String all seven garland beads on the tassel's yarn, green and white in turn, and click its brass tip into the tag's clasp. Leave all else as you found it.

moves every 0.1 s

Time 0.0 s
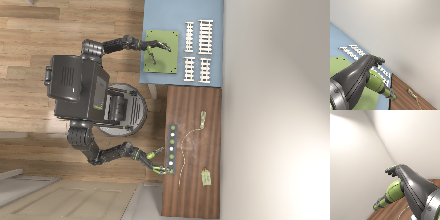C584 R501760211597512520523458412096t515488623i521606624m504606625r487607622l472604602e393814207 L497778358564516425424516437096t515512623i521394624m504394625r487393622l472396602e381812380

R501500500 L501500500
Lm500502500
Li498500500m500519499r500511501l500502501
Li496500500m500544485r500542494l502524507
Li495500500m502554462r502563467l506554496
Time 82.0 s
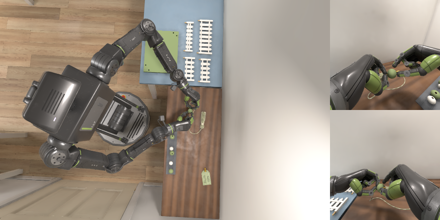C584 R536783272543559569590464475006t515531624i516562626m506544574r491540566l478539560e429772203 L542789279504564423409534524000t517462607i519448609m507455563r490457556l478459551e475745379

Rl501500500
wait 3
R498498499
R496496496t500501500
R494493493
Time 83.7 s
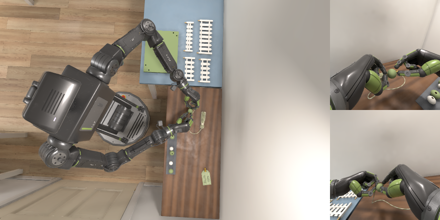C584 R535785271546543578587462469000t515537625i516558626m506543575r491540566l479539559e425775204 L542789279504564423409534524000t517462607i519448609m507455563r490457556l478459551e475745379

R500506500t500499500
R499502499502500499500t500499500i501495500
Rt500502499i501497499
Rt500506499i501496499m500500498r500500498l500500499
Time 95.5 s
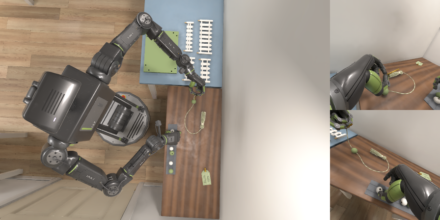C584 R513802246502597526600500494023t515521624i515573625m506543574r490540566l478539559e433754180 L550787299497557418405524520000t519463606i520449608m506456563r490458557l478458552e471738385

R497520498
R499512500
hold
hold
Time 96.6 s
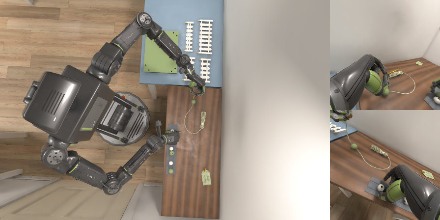C584 R513806246501597526600500495023t515521624i515573625m506543574r490540566l478539559e432756181 L550787299497557418405524520000t519463606i520449608m506456564r490458557l478458552e471738385

R498504500t500504500i500496500
R498510500
R499510500t500504500
R499506499t500503500i500496500e501500501
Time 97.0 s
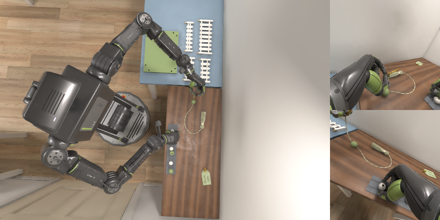C584 R513810247501597526600500495017t516524624i515570625m506543574r490540566l478539559e431758182 L550787299497557418405524520000t519463606i520449608m506456563r490458557l478458552e471738385

Rt500503500
R499500499t499503500i499496500
Rt499503500i499496500
Rt500503500i500496500
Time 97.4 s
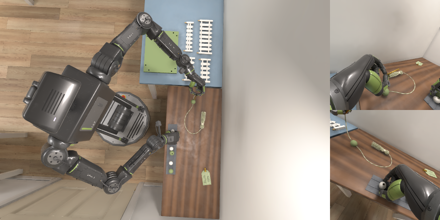C584 R512811246501597526600500495012t515528624i515566625m506543574r490540566l478539559e431758181 L550786299497557418405524520000t519463606i520449608m506456564r490458557l478458552e471738385

Rt500503500i501495500
Ri500497499l501500500
Rt501506498i501494498m500500497r500501498l501500498
Rr500500497
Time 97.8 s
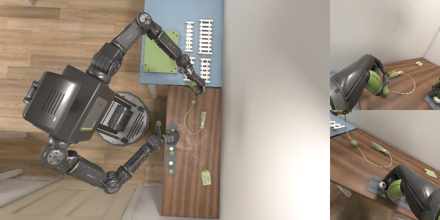C584 R512811246501597526600500495011t515528624i515564625m506543573r490540565l479539559e431758181 L550787299497557418405524520000t519463606i520449608m506456564r490458557l478458552e471738385

Rt501508498i501493498m500500497l501500497
Rm500500497r500500497
Rm500500497r500500497l501501498
Rm500500497l500500498
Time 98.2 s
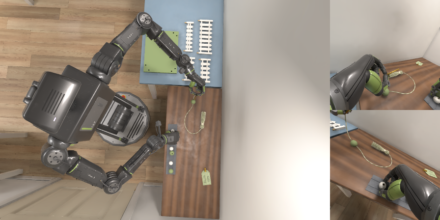C584 R513811246501597526600500495010t515529624i515564625m507543569r490540561l479539556e431758181 L550786299497557418405524520000t519463606i520449608m506456564r490458557l478458552e471738385

R499497500m500500497r500501497l500500498
R499488500
R499477500501500500500m500501498l500501498
R501472502503500499500
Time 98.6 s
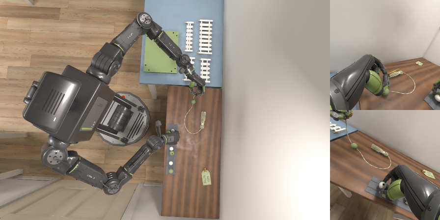C584 R513806246501596526600500494010t515529624i515564625m507544566r490541559l479540553e432756180 L550787299497557418405524520000t519463606i520449608m506456564r490458557l478458552e471738385

R504471506506500497500m500501499r500501499l500501499
R509473511510501495500
R513477516515501494500
R514480519517500493500e501504506
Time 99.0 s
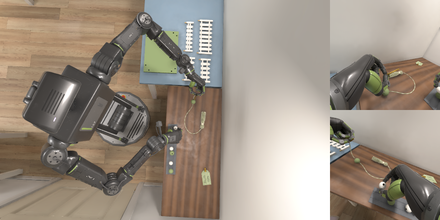C584 R517794252508591541600495493011t515529624i515564625m507545565r490542558l478541552e432756181 L550786299497557418405524520000t519463606i520449608m506456564r490458557l478458552e471738385

R515481518516501493500
R514482517516501493500
R514483518517501492500
R514482519517501492500
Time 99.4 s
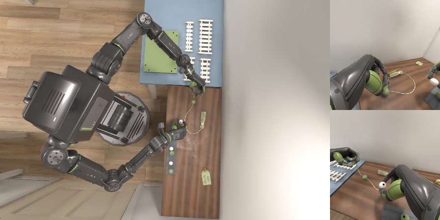C584 R525786261518577562598486489011t515529624i515564625m507545565r490542558l478541552e433759185 L550787299497557418405524520000t519463606i520449608m506456564r490458557l478458552e471738385

R514483518517501493500
R515482518517501493500
R515483518516501492500 L498498499
R515483519516501492500 L497498494
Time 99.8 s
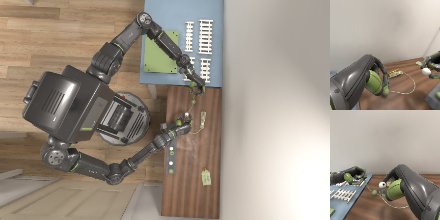C584 R532778270526556578596479483011t515529624i515564625m507545565r490542558l478541552e434763192 L549786298497557418405524520000t519463606i520449608m506456564r490458557l478458552e471738385

R514485520516500493500 L496497489
R512491518512500495500 L495497487
R509499516507501497500 L496497489
R504501510 L497498493
